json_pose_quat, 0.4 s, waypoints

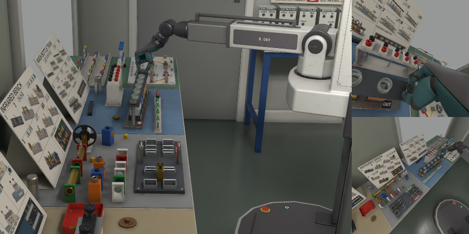R 788 -76 114, 0 2 -100, 99 -16 0, 1, tips 18 33 121, 15 66 123, 7 32 71, -8 28 65, -16 31 56. Base. Camera 62 2127 849, 23 -90 -38, -96 -26 3
{"arm": {"position": [0.788, -0.076, 0.114], "rotation": [0.007, -0.763, -0.647, -0.006], "gripper": 0.001, "thumb": [0.018, 0.033, 0.121], "index": [0.015, 0.066, 0.123], "middle": [0.007, 0.032, 0.071], "ring": [-0.008, 0.028, 0.065], "little": [-0.016, 0.031, 0.056]}, "base": [0.000, 0.000, 0.000]}

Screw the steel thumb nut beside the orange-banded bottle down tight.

{"arm": {"position": [0.787, -0.077, 0.114], "rotation": [0.007, -0.935, -0.354, 0.000], "gripper": 0.000, "thumb": [0.017, 0.046, 0.117], "index": [0.018, 0.049, 0.119], "middle": [0.007, 0.032, 0.070], "ring": [-0.008, 0.028, 0.064], "little": [-0.016, 0.031, 0.057]}}
